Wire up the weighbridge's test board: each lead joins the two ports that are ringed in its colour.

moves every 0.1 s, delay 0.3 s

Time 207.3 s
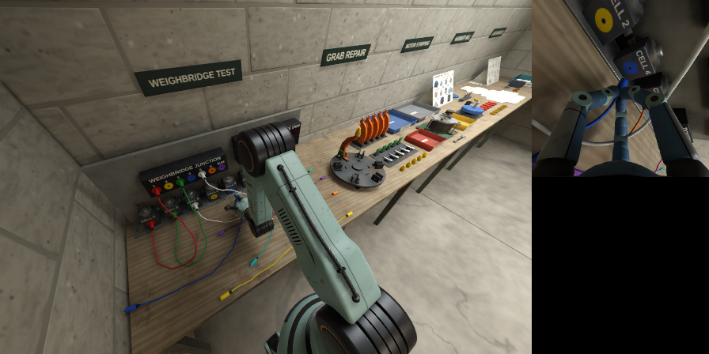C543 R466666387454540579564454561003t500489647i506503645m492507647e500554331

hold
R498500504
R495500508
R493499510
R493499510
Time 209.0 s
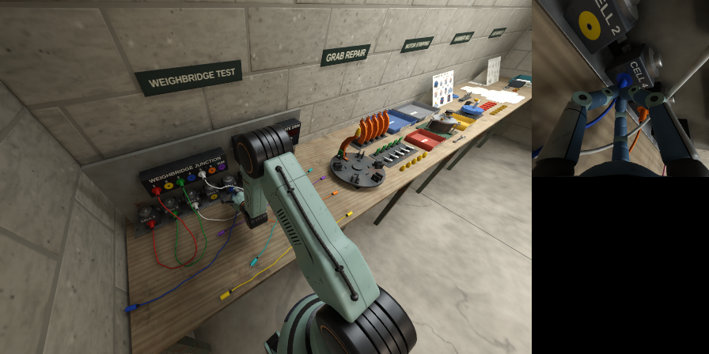C543 R461666396453537580565453560003t500489647i505503645m491506647e499557333

R494500510
R493499511
R491499514
hold
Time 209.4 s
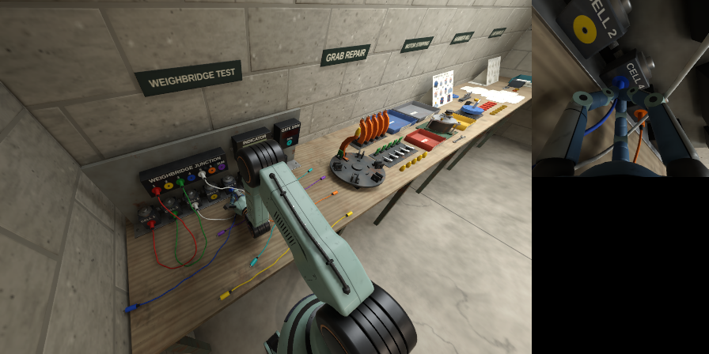C543 R460667397448517584569451553001t500491646i503502644m490507647e497570338

R492500513t500505498i498499499
R494500509
R497500505
R498500502
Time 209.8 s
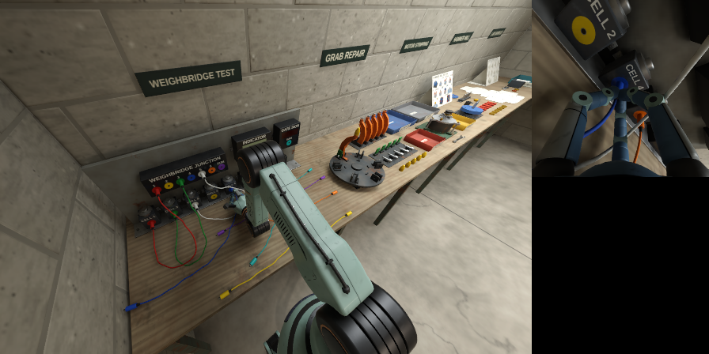C542 R460667398448517584569451553001t500490646i503502643m489506647e496569339

R500500500
R501500499
R502500498t500506497i497498498
Rt500505497i498498499m509494495
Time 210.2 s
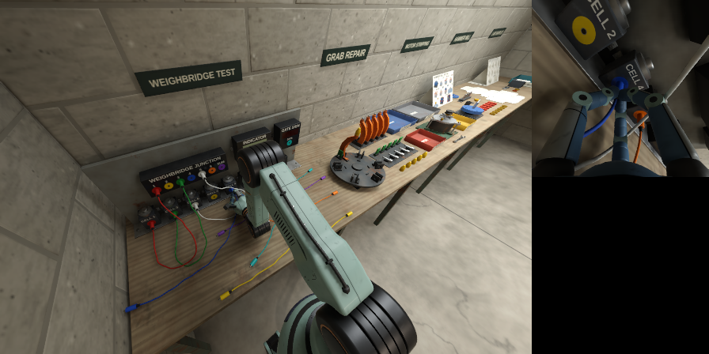C543 R461667397448516584569451553001t500490646i503503644m490507647e497570338

R501500498t500505498i500499500m508494496
Rt500505497i499499500m509494495
Rt500506497i498499499m510493494
Rt500507497
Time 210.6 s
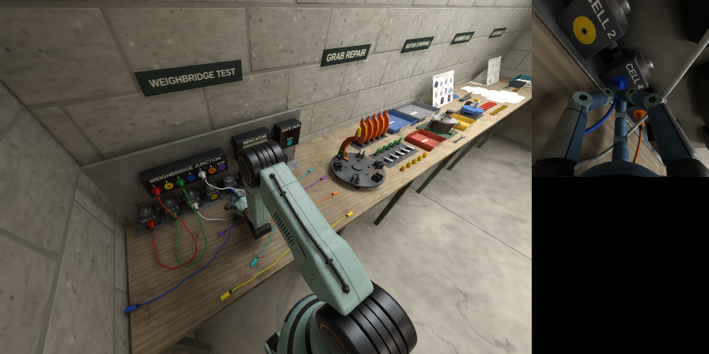C543 R461667396448516584569451553000t500490646i502501643m490507647e497570338

Rt500503498i502501500m506495496
Rt500496500i509505502m499499498
Rt500492500i513507503m494502499
Rt500492500i512506503m493503499
Rm493503500
Rm495503500
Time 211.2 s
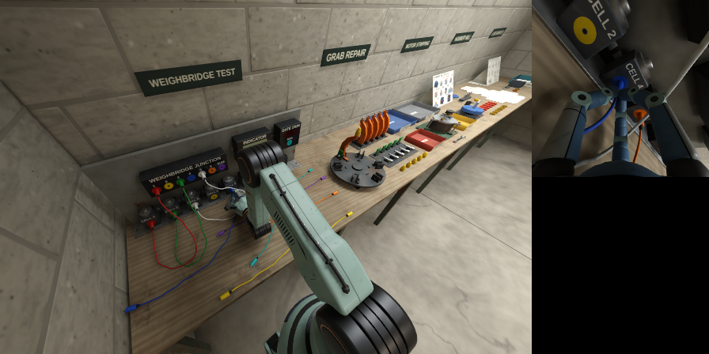C543 R461667396448516584569451552005t500488646i506504644m490506647e497570338

Rm496502500
R501499499i501501500m497501501
R503496495
R507493489i501501500m499500501
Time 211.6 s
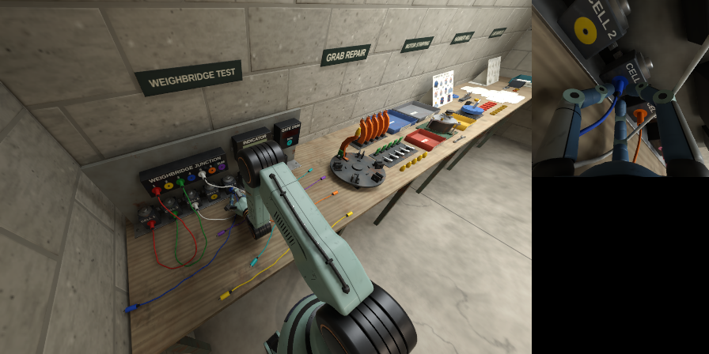C543 R461667396448516584569451553021t500481646i515509647m483510646e497570338

R511493480m500499500
R515495472m501499500
R519497463m502499500
R520496458
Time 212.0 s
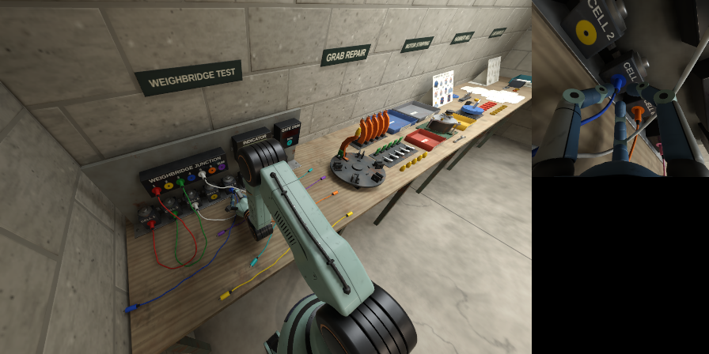C543 R463665392448516584569451553023t500481646i516509647m481511647e497568337

R515495460499495499500m502499500
R508494465498489498500
R501493474498485498500
R496493482497482498500
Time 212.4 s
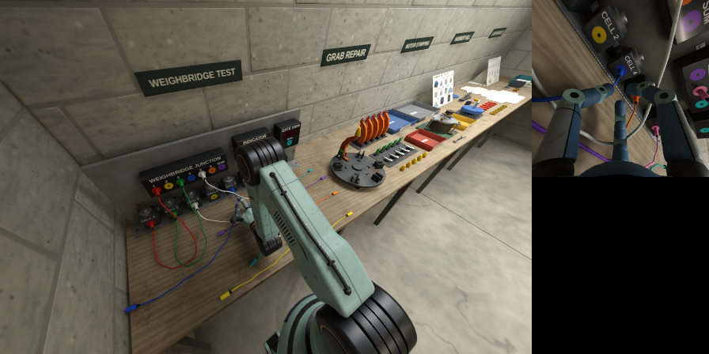C543 R471663376447517583569451554022t500481646i516510647m483510647e497567337

R493493485497481497500
R492493485497481496500
R492493485497481496500
R493493486497481496500
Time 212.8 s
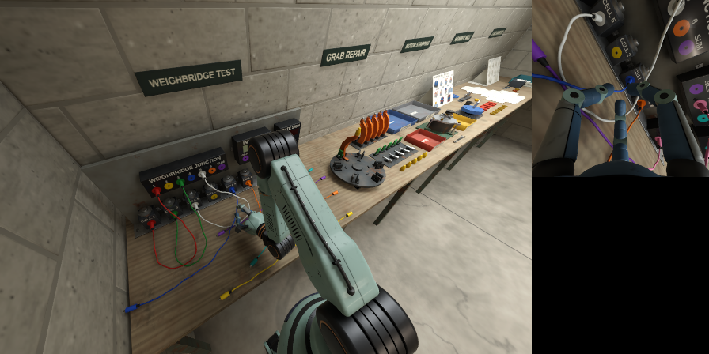C543 R470660364429522566551451571021t500481646i516510647m484509647e507560339

R493492486497480495500
R493492486498480495500
R496491485499481496500
R499491484499481496500
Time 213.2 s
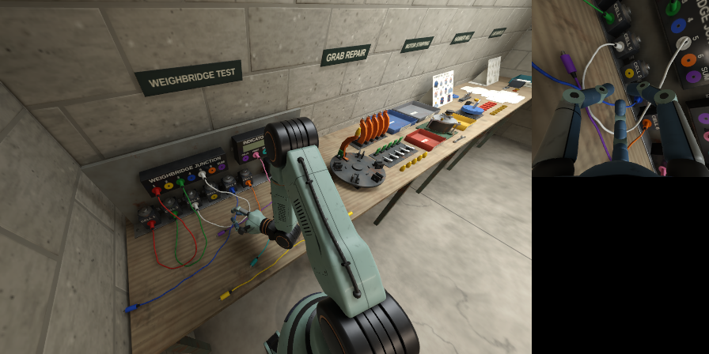C543 R467657358416529547530452583021t500481646i516510647m484509647e514554338

R501491482499481496500
R502493481499481496500
R501495480499481497500
R501496479500481497500
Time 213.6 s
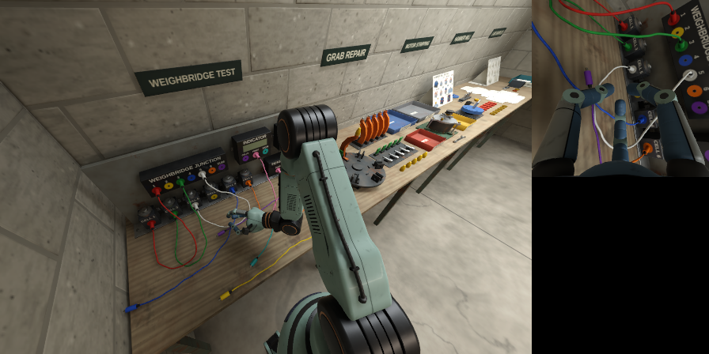C543 R466653350409535521503453588021t500481646i516510647m484509647e521545335

R501499476500481497500
R502502472500481497500
R503505467500481497500
R504507463501481495500
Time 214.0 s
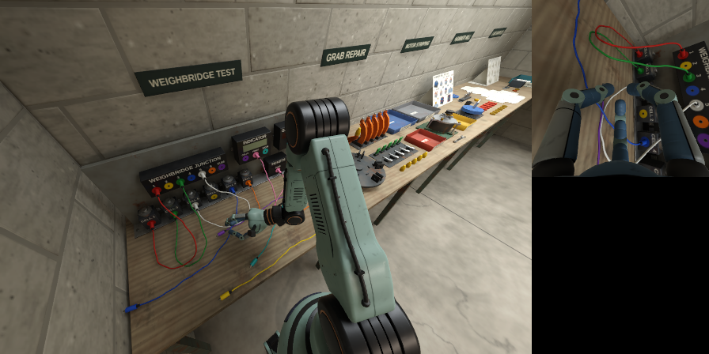C543 R466651340408539496476454585021t500481646i516510647m484509647e524541332

R506509459502482494500
R508510455502483493500
R509512453503483493500
R510513455504484493500
